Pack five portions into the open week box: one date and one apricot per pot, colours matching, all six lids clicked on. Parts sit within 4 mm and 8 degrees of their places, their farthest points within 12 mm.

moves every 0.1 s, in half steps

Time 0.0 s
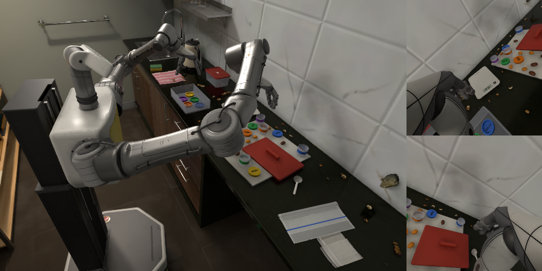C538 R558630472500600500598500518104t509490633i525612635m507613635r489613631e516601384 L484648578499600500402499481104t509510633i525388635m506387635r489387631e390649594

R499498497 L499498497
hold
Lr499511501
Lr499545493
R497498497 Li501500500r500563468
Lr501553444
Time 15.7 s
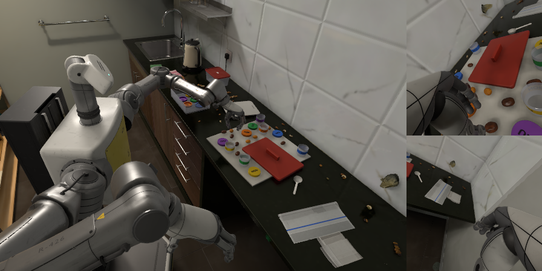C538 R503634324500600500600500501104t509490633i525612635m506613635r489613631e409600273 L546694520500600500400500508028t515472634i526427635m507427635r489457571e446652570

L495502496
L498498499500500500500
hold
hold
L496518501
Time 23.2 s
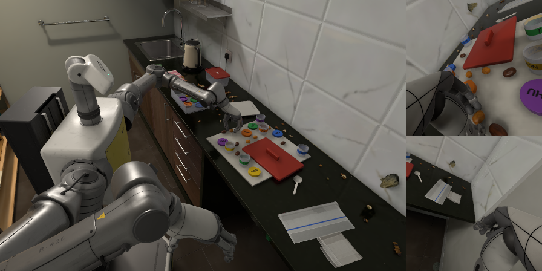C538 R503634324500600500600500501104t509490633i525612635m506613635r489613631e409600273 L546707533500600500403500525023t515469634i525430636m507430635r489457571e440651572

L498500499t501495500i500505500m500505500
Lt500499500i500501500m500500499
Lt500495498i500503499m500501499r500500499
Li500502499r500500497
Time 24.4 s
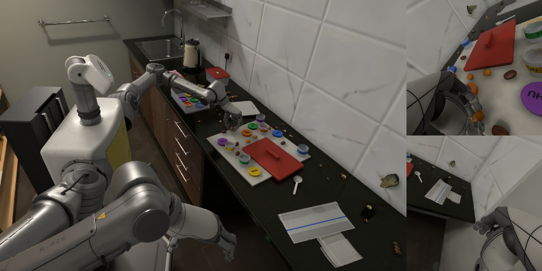C538 R503634324500600500600500501104t509490633i525612635m506613635r489613631e409600273 L546703532500600500404500527016t516465634i526433635m507434635r489456566e440649572

L494426467500516500500
L489430442500520500500
L487448421500522500500
L485470405500522500500t500496500i499504499r500500499
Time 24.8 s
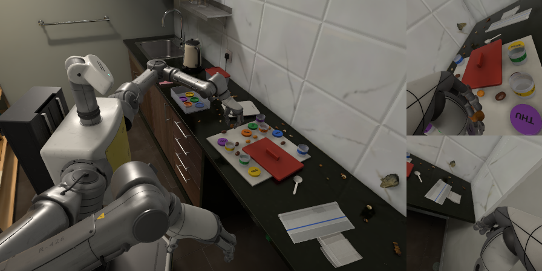C538 R503634324500600500600500501104t509490633i525612635m506613635r489613631e409600273 L544691520500600501408500540016t516465634i526433635m507434635r489456566e442644572

L483488398500522500500
L483498398499522502500t500495499m500502499
L483508400497522501500r500499499
L486516416498518499500
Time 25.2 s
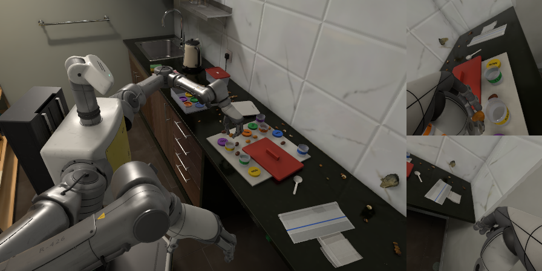C538 R503634324500600500600500501104t509490633i525612635m506613635r489613631e409600273 L541691499499600500416499554015t516465634i526433635m507435634r489455564e452650569

L490524445498510499500t500495499
L494522471500506500500
L495514490
hold
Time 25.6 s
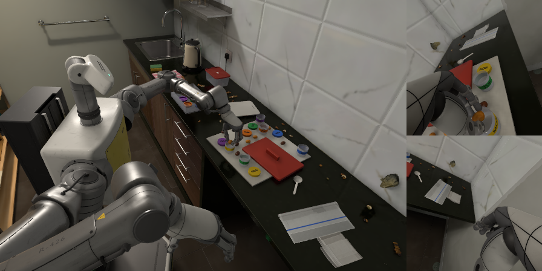C538 R503634324500600500600500501104t509490633i525612635m506613635r489613631e409600273 L540695493500600501418499557015t516465634i526433635m507435634r489455564e456656567

hold
hold
Lt500497500i500502500m500501500
Lt500501500i500501500m500501500
Li500499500m500499500
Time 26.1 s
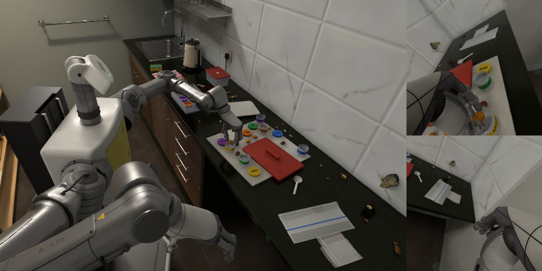C538 R503634324500600500600500501104t509490633i525612635m506613635r489613631e409600273 L540695493500600500418499557016t516466635i526433636m507435634r489455564e455656567

hold
Lt500501500i500498500m500498500
Li500498500m500498500
Lt500503500i500497500m500497500
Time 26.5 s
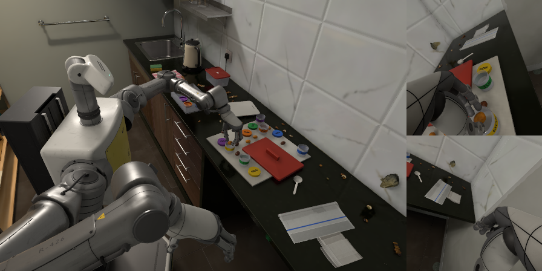C538 R503634324500600500600500501104t509490633i525612635m506613635r489613631e409600273 L540695493500600500418499557019t516467635i526431636m507433634r489455564e455656567

Lr500501503
Lm500497501r500502505
Lr500501505
L498490508t500502500i500498500m500496501r500501504
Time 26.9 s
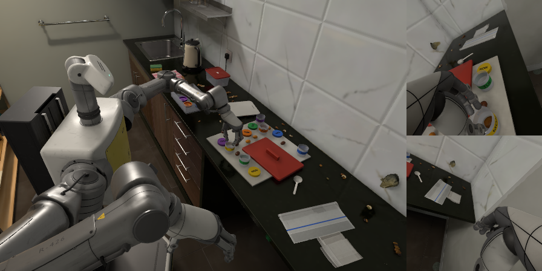C538 R503634324500600500600500501104t509490633i525612635m506613635r489613631e409600273 L540695493500600500418499557024t515470634i526429636m507430635r489456569e455656567

L496476520t500503500i500497500
L493470544
L490476572m500499500
L489486591498498499500
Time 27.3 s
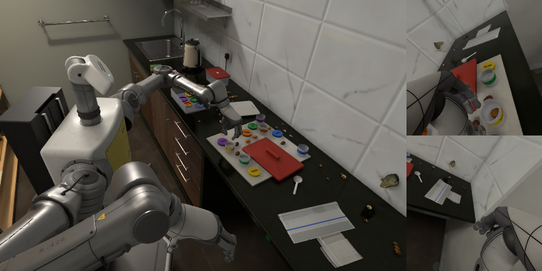C538 R503634324500600500600500501104t509490633i525612635m506613635r489613631e409600273 L539691502500600500418499557030t515472634i526426636m507427636r489457571e449649570

L488494599
L486500598
L487506596
L490512581
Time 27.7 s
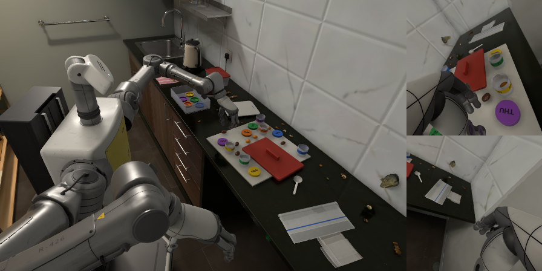C538 R503634324500600500600500501104t509490633i525612635m506613635r489613631e409600273 L537691522500600499417500556030t515472634i526426636m507426636r489457571e437637573

L493520556
L495520530
L496512511
hold
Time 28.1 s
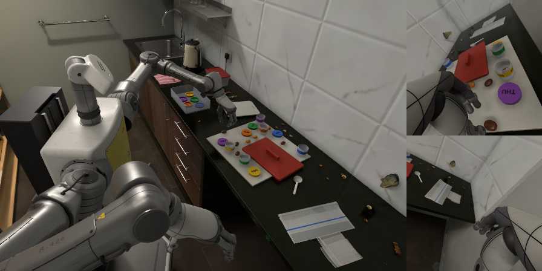C538 R503634324500600500600500501104t509490633i525612635m506613635r489613631e409600273 L536694530500600499417500556030t515472634i526426636m507426636r489457571e434635573

hold
hold
hold
L496518499
L494540498501502498500
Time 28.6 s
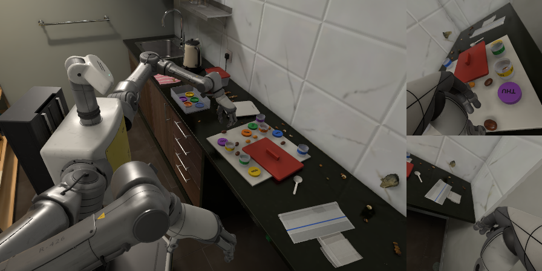C538 R503634324500600500600500501104t509490633i525612635m506613635r489613631e409600273 L536696530500600500417500556030t515472634i526426636m507426636r489457571e434635573

L496552499
L498548499
L498534499
L498522499t500497500i500502500m500502500
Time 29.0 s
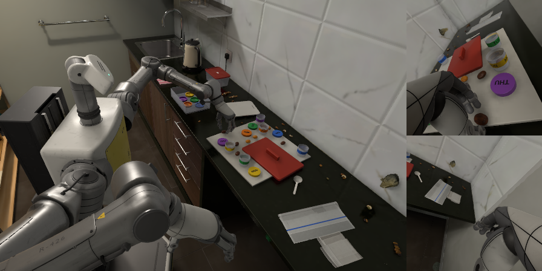C538 R503634324500600500600500501104t509490633i525612635m506613635r489613631e409600273 L536705529500600500418500557030t515472634i526426636m507426636r489457571e434641573

L498512499t501494500i500506500m500505500
L498506499m500505500
Lt501495500i500506500m500506500
Lt501496500i500506500m500503500
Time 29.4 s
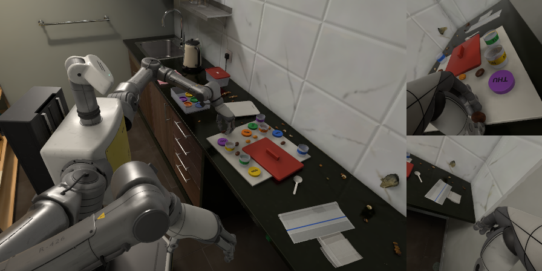C538 R503634324500600500600500501104t509490633i525612635m506613635r489613631e409600273 L536707529500600500418500557019t516467635i526432636m507431636r489457571e434643573

Lt500497499i499502499m500502499
Lt500495498i499501499m500503498r500499497
Lt500495498r500500497
Lt501493499i500503500m500505499r500500497
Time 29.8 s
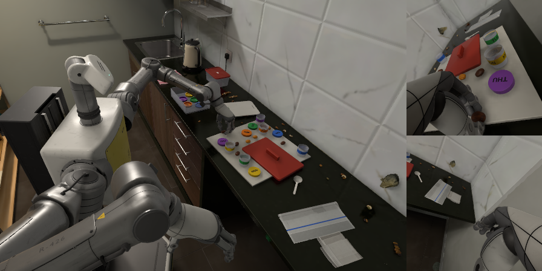C538 R503634324500600500600500501104t509490633i525612635m506613635r489613631e409600273 L536707529500600500418500557017t516466634i525434635m507432635r489456569e434643573

Lt500493499r500500497
Lt500494499r500500497
Lt500494498r500499497
L498494499
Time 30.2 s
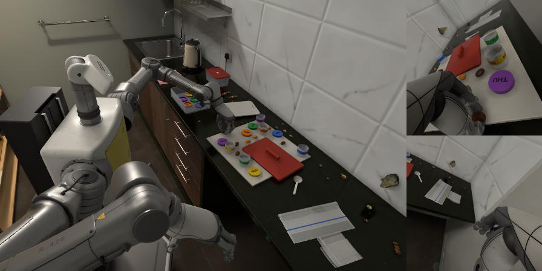C538 R503634324500600500600500501104t509490633i525612635m506613635r489613631e409600273 L536707529500600500418500557016t516466634i526435636m507432636r489456565e434643573

L500472500500498500500
L507444504500494500500
L531426516500492500500
L558426530500490500500t500493499r500499499
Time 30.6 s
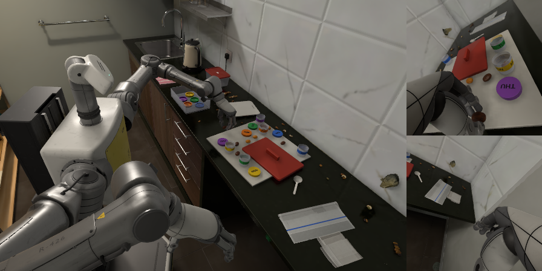C538 R503634324500600500600500501104t509490633i525612635m506613635r489613631e409600273 L538698531500600500416500554016t516466634i526435636m507433636r489455564e435639573

L581444542500488500500t500493499
L594466548500486500500t500493498
L600484550500486500500t500493498
L602492550501486498500t500494498
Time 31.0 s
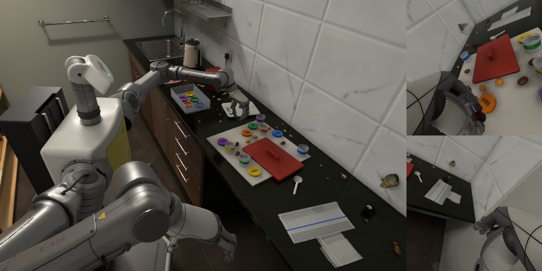C538 R503634324500600500600500501104t509490633i525612635m506613635r489613631e409600273 L557690541500600499411500546016t516466634i526435636m507432636r489454563e449646570

L601498552503486499500t500494498
L601502552503488499500t500494498
L603506553503488499500t500494499
L600512550503486499500t500494499
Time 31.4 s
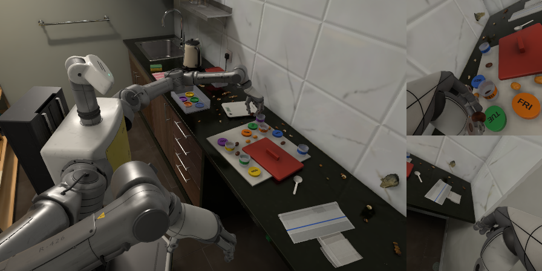C538 R503634324500600500600500501104t509490633i525612635m506613635r489613631e409600273 L578690552499600499408500538016t516466634i526435636m507433636r489454563e469652561

L576522538t500493499
L547528523503494497500t500493498
L521520513503496497500t500493498
Lt500494498
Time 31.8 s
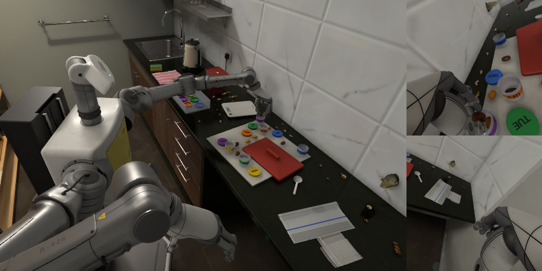C538 R503634324500600500600500501104t509490633i525612635m506613635r489613631e409600273 L589695557500600499406500534016t516466634i526435636m507433636r489454563e481654553

Lt499494498
Lt499494498
Lt500495499i500501499m500503498
Lt500498500i500501500m500501500
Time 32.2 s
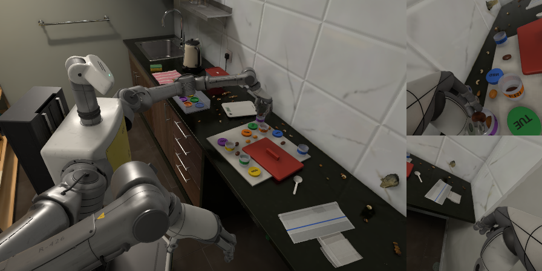C538 R503634324500600500600500501104t509490633i525612635m506613635r489613631e409600273 L589695558500600500406500533016t516466634i526435636m507433636r489454563e481654553

Lt500501500i500499500m500499500
hold
Lt500501500i500499500m500499500
Lt500501500i500498500m500499500
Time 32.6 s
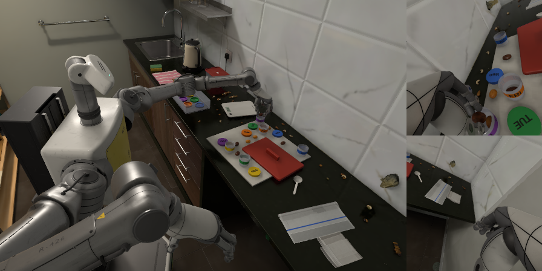C538 R503634324500600500600500501104t509490633i525612635m506613635r489613631e409600273 L589695558500600500406500533019t516468634i526434636m507431636r489454563e481654553

Lt500503500i500497500m500497500
Li500496500r500500501
Lt500501500r500501504
Lr500501505
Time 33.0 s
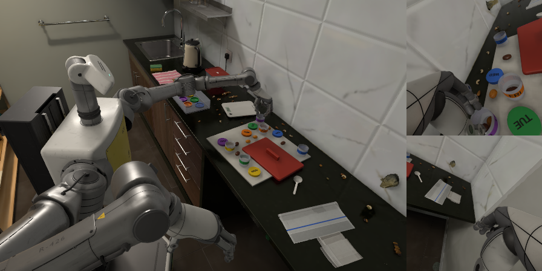C538 R503634324500600500600500501104t509490633i525612635m506613635r489613631e409600273 L589695558500600500406500533025t515470634i526430636m507428636r489455565e481654553

L499496497500498500500t500501500i500498500m500500499r500501505
L509480486500492500500m500499499r500501504
L520466469500484500500
L534472446500474500500
